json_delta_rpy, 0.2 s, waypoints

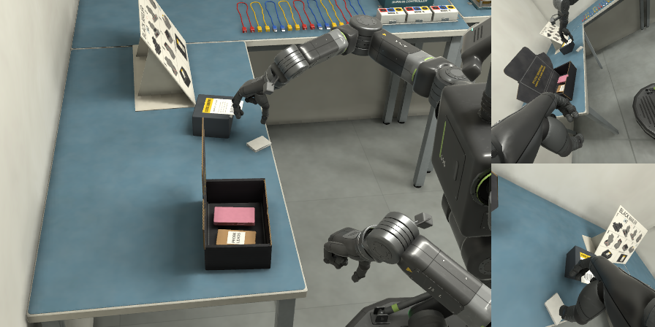R 538 -335 120, 0 0 -100, 88 -48 0, 58, tips 15 11 125, 24 83 126, 6 83 125, -10 40 66, -21 39 60. L 369 272 167, 0 0 -100, -50 87 0, 30, tips 15 -24 124, 24 -69 125, 7 -69 125, -10 -40 66, -22 -39 59. Base. Camera 630 1132 1175, -4 -77 -64, -100 4 1

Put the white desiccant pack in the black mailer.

{"right": {"position": {"x": -8.1, "y": -2.4, "z": -3.2}, "rotation": {"roll": 0.0, "pitch": 0.0, "yaw": -10.1}, "grip": 0.61, "thumb": {"thumb_x": 0.1, "thumb_y": 0.0, "thumb_z": 0.1}, "index": {"index_x": 0.0, "index_y": 0.2, "index_z": 0.0}, "middle": {"middle_x": 0.0, "middle_y": 0.1, "middle_z": 0.0}, "ring": {"ring_x": -0.1, "ring_y": 0.0, "ring_z": 0.1}, "little": {"little_x": 0.3, "little_y": 0.0, "little_z": 0.1}}, "left": {"position": {"x": 0.3, "y": 0.2, "z": -0.1}, "thumb": {"thumb_x": 0.2, "thumb_y": -0.1, "thumb_z": 0.0}, "index": {"index_x": 0.5, "index_y": 0.0, "index_z": -0.1}, "middle": {"middle_x": 0.0, "middle_y": -0.1, "middle_z": 0.0}, "ring": {"ring_x": 0.0, "ring_y": 0.1, "ring_z": 0.0}, "little": {"little_x": 0.3, "little_y": -0.1, "little_z": -0.3}}}
